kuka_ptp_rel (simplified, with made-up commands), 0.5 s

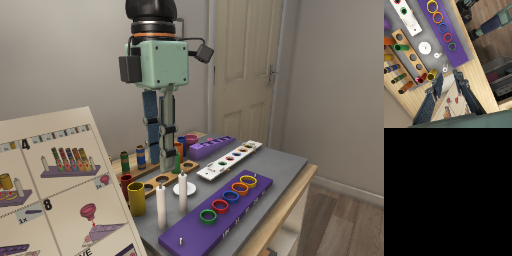R joints -27 22 -3 103 2 55 -55, 462 198 182, 0 0 -100, -98 21 0, 32. Torso joints 341. Base. Camera 193 414 345, 64 -70 -32, -74 -67 -1

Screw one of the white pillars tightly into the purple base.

PTP_REL {A1 1.29, A2 1.57, A3 0.93, A4 -0.84, A5 -0.65, A6 -0.48, A7 -6.08}
